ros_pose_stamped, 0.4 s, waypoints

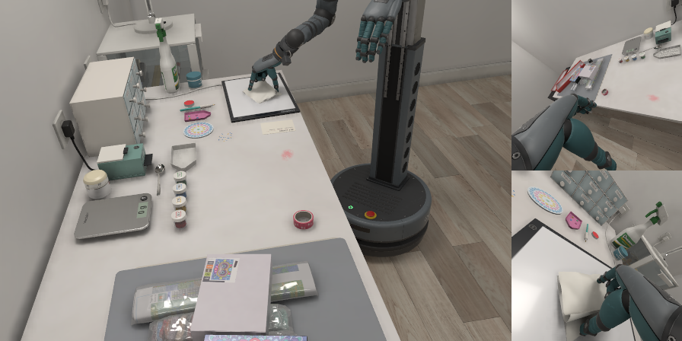R 319 -336 767, -7 -16 -98, 49 -86 11, 57, tips 14 -3 125, 15 94 127, 6 44 66, -9 40 59, -21 40 54. L 478 150 1049, 0 0 -100, -100 0 0, 96, tips 15 12 123, 21 -106 124, 4 -106 125, -13 -107 122, -28 -104 102. Camera 1471 609 1459, -61 -54 -58, -61 78 -9
right_pose: {position: {x: 0.3190, y: -0.3362, z: 0.7674}, orientation: {x: 0.963, y: 0.253, z: -0.054, w: 0.070}}
right_gripper: {position: 0.0567}
right_thumb: {thumb_x: 0.0140, thumb_y: -0.0026, thumb_z: 0.1252}
right_index: {index_x: 0.0150, index_y: 0.0944, index_z: 0.1270}
right_middle: {middle_x: 0.0063, middle_y: 0.0439, middle_z: 0.0663}
right_ring: {ring_x: -0.0095, ring_y: 0.0399, ring_z: 0.0594}
right_little: {little_x: -0.0213, little_y: 0.0401, little_z: 0.0536}
left_pose: {position: {x: 0.4779, y: 0.1503, z: 1.0488}, orientation: {x: 0.708, y: -0.707, z: -0.001, w: 0.001}}
left_gripper: {position: 0.0960}
left_thumb: {thumb_x: 0.0151, thumb_y: 0.0120, thumb_z: 0.1231}
left_index: {index_x: 0.0211, index_y: -0.1057, index_z: 0.1242}
left_middle: {middle_x: 0.0040, middle_y: -0.1062, middle_z: 0.1253}
left_ring: {ring_x: -0.0125, ring_y: -0.1069, ring_z: 0.1215}
left_little: {little_x: -0.0281, little_y: -0.1044, little_z: 0.1022}

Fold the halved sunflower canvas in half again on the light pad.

right_pose: {position: {x: 0.3195, y: -0.3350, z: 0.7636}, orientation: {x: 0.959, y: 0.274, z: -0.056, w: 0.053}}
right_gripper: {position: 0.0553}
right_thumb: {thumb_x: 0.0150, thumb_y: -0.0007, thumb_z: 0.1259}
right_index: {index_x: 0.0150, index_y: 0.0954, index_z: 0.1270}
right_middle: {middle_x: 0.0063, middle_y: 0.0449, middle_z: 0.0648}
right_ring: {ring_x: -0.0096, ring_y: 0.0421, ring_z: 0.0581}
right_little: {little_x: -0.0210, little_y: 0.0402, little_z: 0.0535}
left_pose: {position: {x: 0.4780, y: 0.1500, z: 1.0489}, orientation: {x: 0.708, y: -0.707, z: -0.001, w: 0.001}}
